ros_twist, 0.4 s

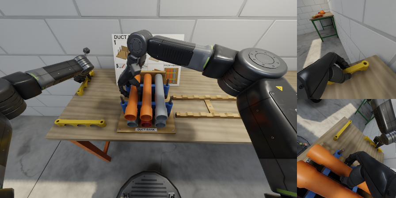R 496 80 112, 1 -27 -96, 0 96 -27, 35, tips 15 22 125, 24 72 125, 7 72 125, -10 43 55, -22 42 50. L 723 434 29, 48 -1 -87, -2 -100 0, 13, tips 15 -34 126, 21 -62 127, 3 -61 126, -10 -40 66, -21 -39 60. Base. Head 1 39. Camera 168 3 450, 66 1 -75, 1 -100 0

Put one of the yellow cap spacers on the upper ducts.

right_twist: {linear: {x: 0.003, y: -0.001, z: 0.000}, angular: {x: 0.00, y: 0.00, z: 0.00}}
right_gripper: {position: 0.021}
right_thumb: {thumb_x: -0.002, thumb_y: -0.041, thumb_z: 0.015}
right_index: {index_x: 0.002, index_y: 0.022, index_z: 0.005}
right_middle: {middle_x: 0.002, middle_y: 0.022, middle_z: 0.008}
right_ring: {ring_x: 0.000, ring_y: 0.000, ring_z: 0.000}
right_little: {little_x: 0.000, little_y: 0.000, little_z: 0.000}
left_twist: {linear: {x: 0.000, y: 0.001, z: 0.044}, angular: {x: 0.00, y: 0.00, z: 0.00}}
left_gripper: {position: 0.000}
left_thumb: {thumb_x: 0.000, thumb_y: 0.000, thumb_z: 0.000}
left_index: {index_x: 0.000, index_y: 0.000, index_z: 0.000}
left_middle: {middle_x: 0.000, middle_y: 0.000, middle_z: 0.000}
left_ring: {ring_x: 0.000, ring_y: 0.000, ring_z: 0.000}
left_little: {little_x: 0.000, little_y: 0.000, little_z: 0.000}
cmd_vel: {linear: {x: 0.000, y: 0.000}, angular: {z: 0.000}}
head: {pan: 0.00, tilt: 0.00}
